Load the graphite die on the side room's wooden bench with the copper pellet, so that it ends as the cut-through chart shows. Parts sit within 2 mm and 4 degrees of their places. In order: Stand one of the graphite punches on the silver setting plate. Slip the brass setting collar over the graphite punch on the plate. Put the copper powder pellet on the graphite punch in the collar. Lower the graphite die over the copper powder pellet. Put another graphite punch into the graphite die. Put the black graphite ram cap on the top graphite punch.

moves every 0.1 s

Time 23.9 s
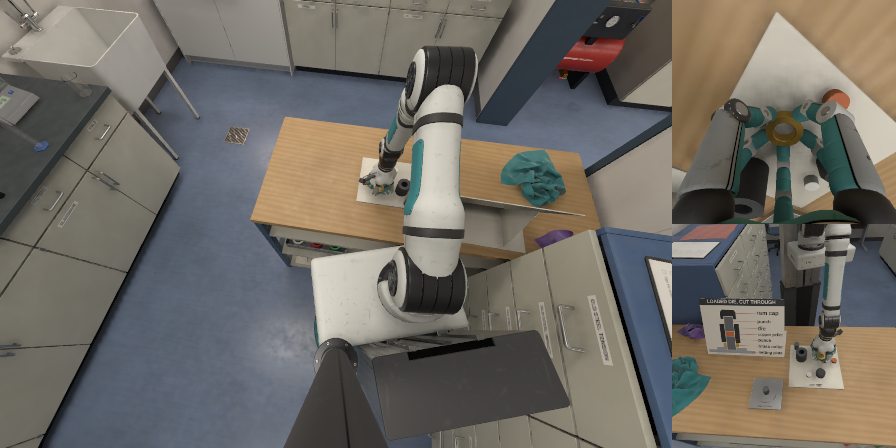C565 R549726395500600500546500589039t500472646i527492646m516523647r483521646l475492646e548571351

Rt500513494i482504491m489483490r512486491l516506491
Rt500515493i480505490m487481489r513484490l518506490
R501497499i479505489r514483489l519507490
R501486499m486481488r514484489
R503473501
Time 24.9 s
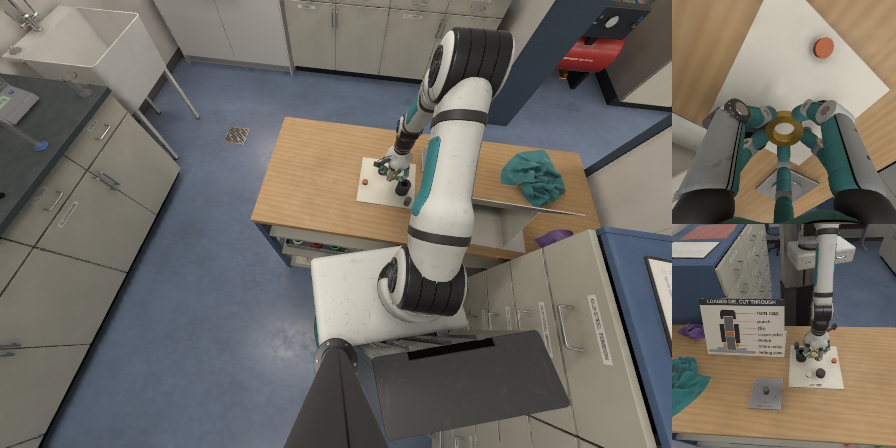C565 R564708403500600500546500589039t500472646i527492646m516523647r484522646l475492646e555562345

R549497526
R549499525
R548499525
R548499525
R549498525
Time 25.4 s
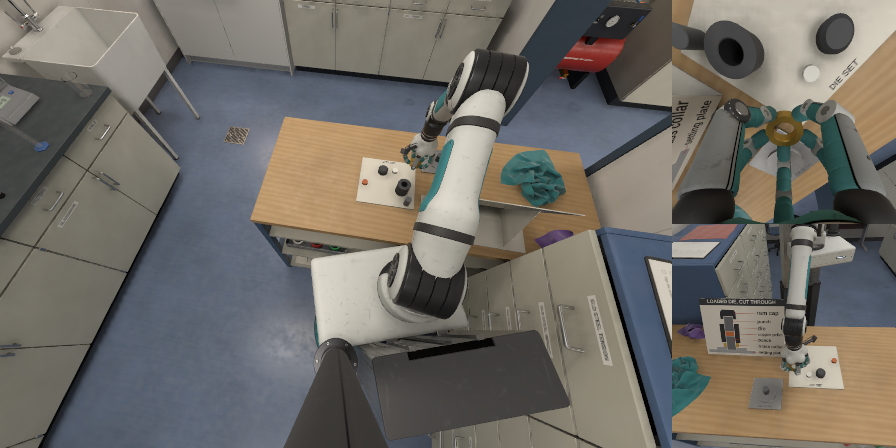C565 R587708415499600500546501589039t500472646i527492646m516523647r484522646l475492646e568572348

R549499525
R548499525
R547500524
R544502522
R533505517
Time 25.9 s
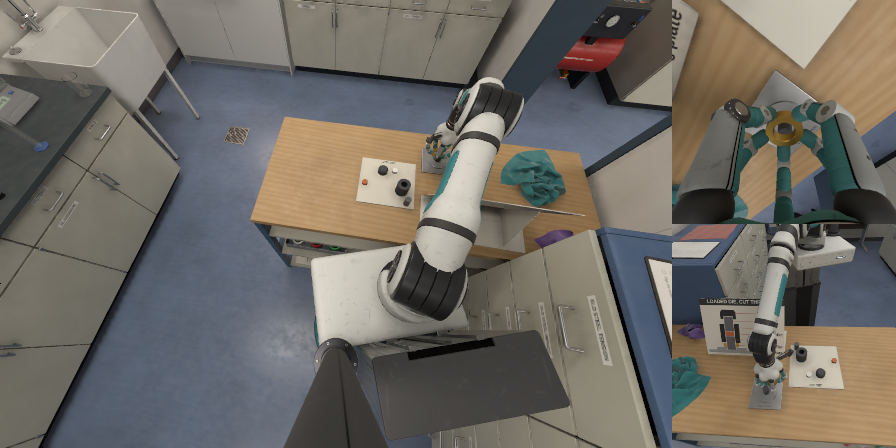C565 R615709430499600499546501589039t500472646i527492646m516523647r484522646l475492646e579592351

R520507511
R509504505
R503500501
R500499500
R499501499
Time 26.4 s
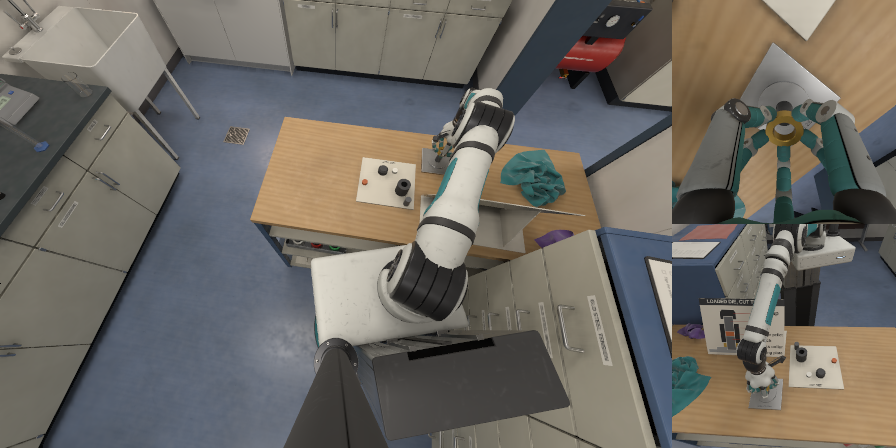C565 R621711433500600500546500589039t500472646i527492646m516523647r484522646l475492646e582600352

R499502499
R499502499
hold
R499500498i478504489r514485490
hold
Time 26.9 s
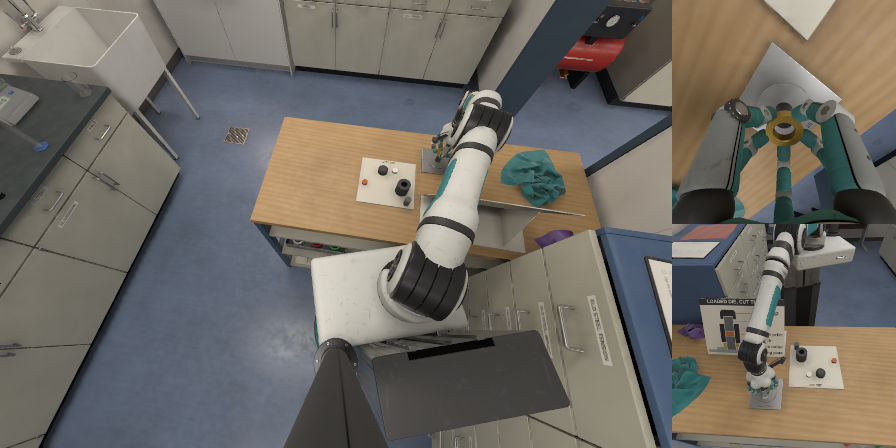C565 R621713433500600500546500589039t500472646i527491646m517523647r484522646l475492646e582601352

hold
R499498499
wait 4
R498498499
hold
hold
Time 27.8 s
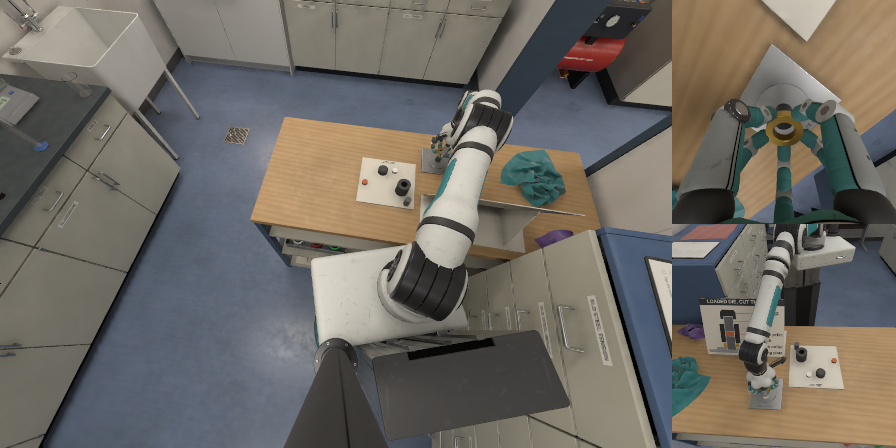C565 R620713433500600500546500589039t500472646i527491646m517522647r484522646l475492646e581601352

Ri478505489l519505491
hold
R500499498
R500502498
R500505498
R500505498
R500504499
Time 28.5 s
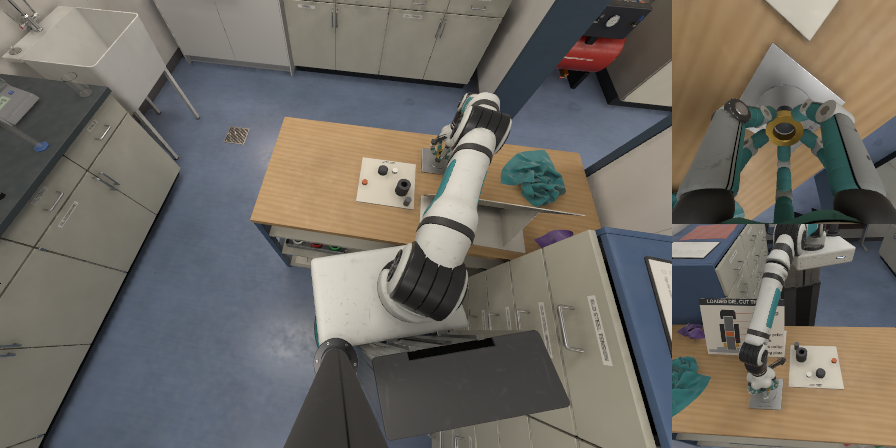C565 R621715432500600500546500589039t500472646i527491646m517522647r484522646l475492646e582603352

R500505499
R499508499
R499511499
R499512499
R499512499
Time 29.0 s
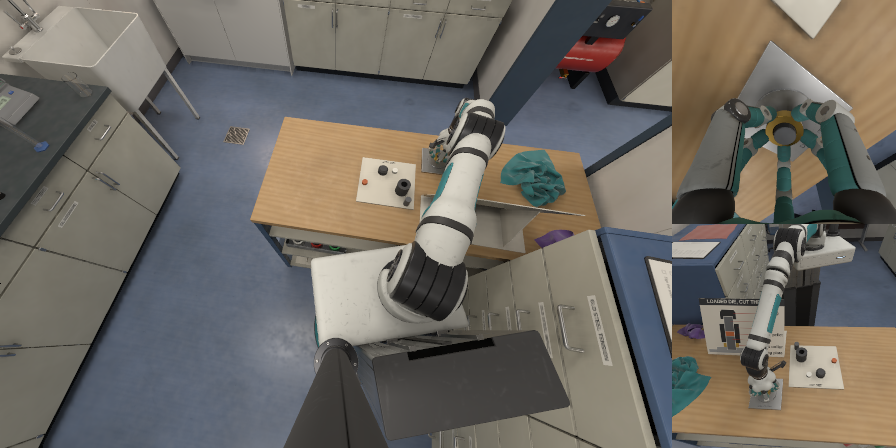C565 R621720433500600500546500589039t500472646i527491646m517522647r484522646l475492646e582608352

R499510499
R499506498
hold
R500499499
hold
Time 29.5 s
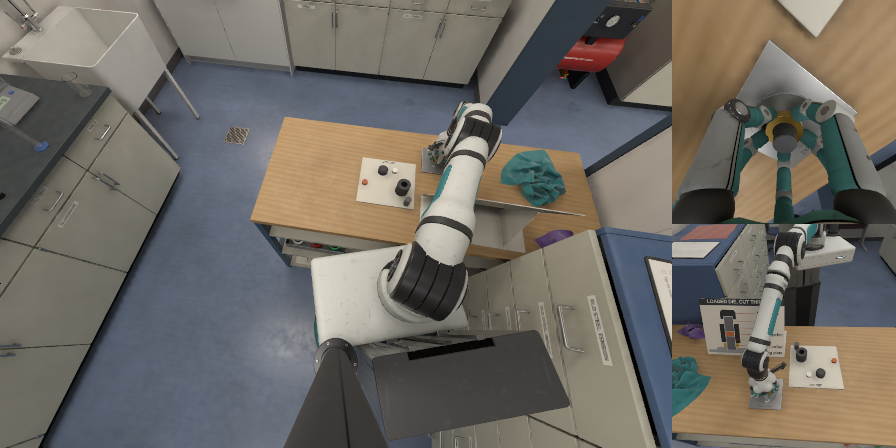C565 R621724433500600500546500589039t500472646i527491646m517522647r484522646l475492646e582611353

hold
Rt500512495i483504492m490486492r511488493l514505493
Rt500504499i494501498m496495498r504496498l505502498
Rt500499500i501500500m500501500r500501500l499500500
hold
Rt500499500m500500499r500501500
Ri500500499m500500499l499500500
Rt500497500i502499500m501502500r498502500l497499500
Rt500493500i506498500m504506500r495506500l492497500
Rt500491499i507497500m504506500r494508499
Rt500492499i504498500m504505500r496506500
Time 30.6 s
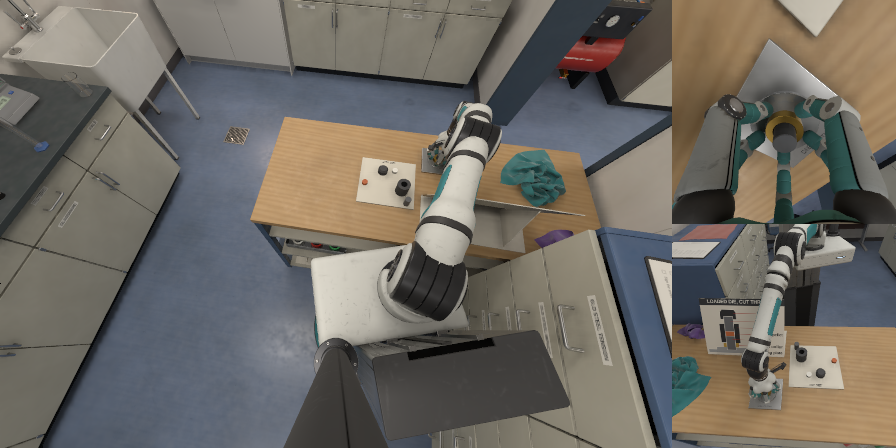C565 R621724433500600500546500589051t500466647i532490647m520527647r481526646l468490646e582611353

Rt500497500i502499500m502503500
Rt500501500r500500501l499500500
hold
Rt500502500
Rm500499500
hold
Rm499499500
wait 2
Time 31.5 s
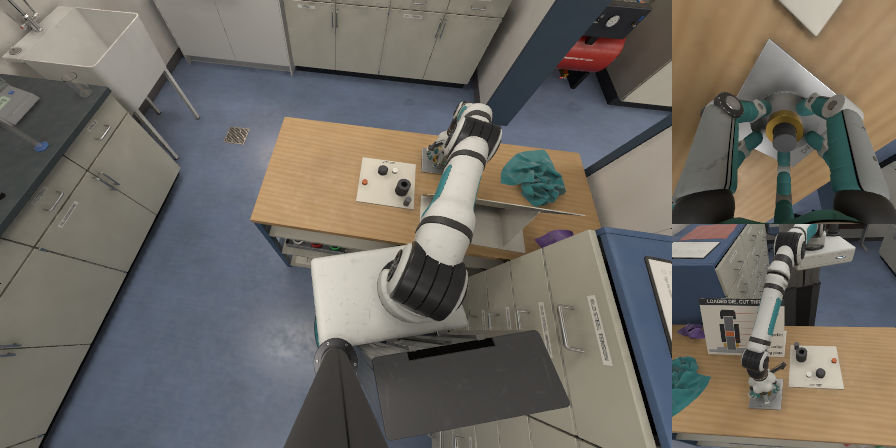C565 R621724433500600500546500589058t500463646i535488646m522530646r478530647l465489646e582611353

R499488498r501500499
R497475498
R488463496
R477461491t500501500i499501500m499499500r500499500l501500500
R465468486t500504500i496502500m497496500r502496500l504501500
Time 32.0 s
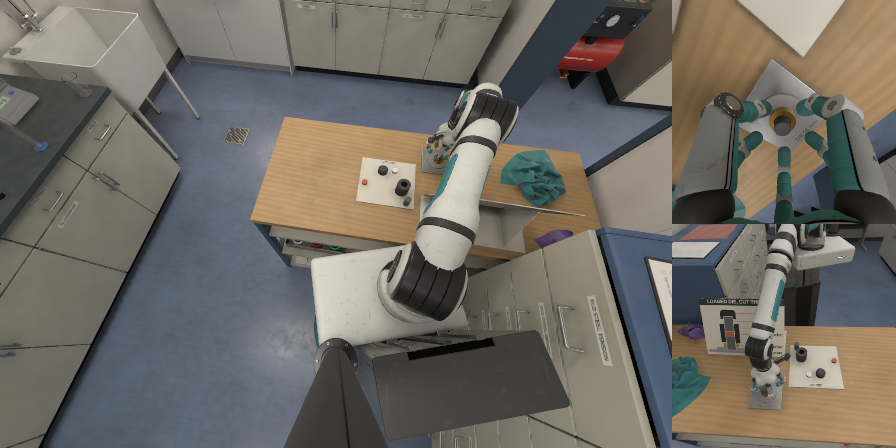C565 R614709430500600501546499589057t500463646i535489646m521529646r479529646l465489646e579594352

R456481483t500508500r504493500
R450491482t500504500i495501500m497496500r502497500l504501500
R450496482t500504500i495501500m497496500r502497500l504502500
R450498482t500503500i495501500m497496500r502497500l504502500
R450499482t500501500i499500500m500499500r501499500l502501500
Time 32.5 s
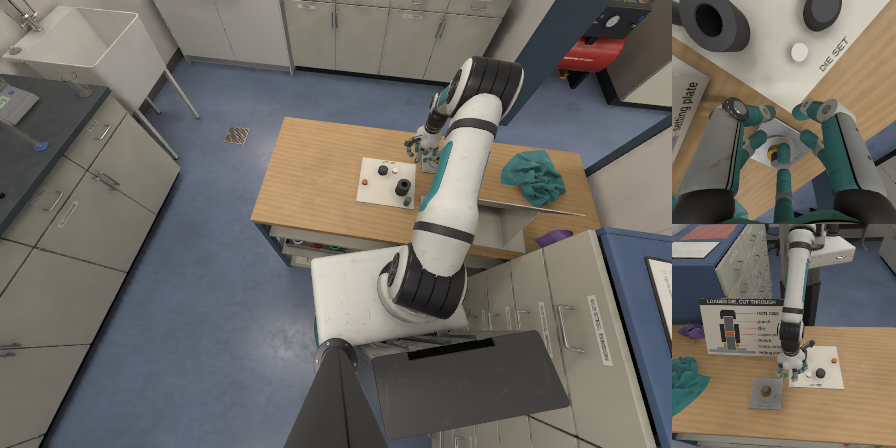C565 R588706422500600500546500589042t500471646i528491647m517523646r483524646l471491646e568575350

R450499481t500504499i494502498m497495498r504496498l506502498
R450499481t500501500i499501500m500499500r500500501l501500500
R450499482t500502499i497501499m498497499r501498499l503501499
R451499482t500505498i492503497m495493497r505493497l508502497
R451499482t500499500i499500500m499500500r500499500l500499500
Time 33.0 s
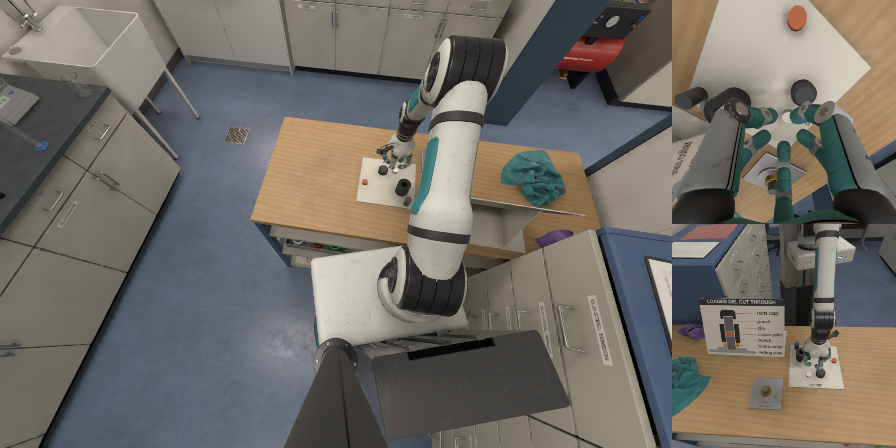C565 R565706413500600500546500589035t500474645i524492645m515520645r485521645l476492645e555565347

R451500482t500502500i496501499m498497499r502497499l503501499
R451503481t500497502i505498502m503505502r497504502l496499502
R452507482r498503502
R459517485
R468526488
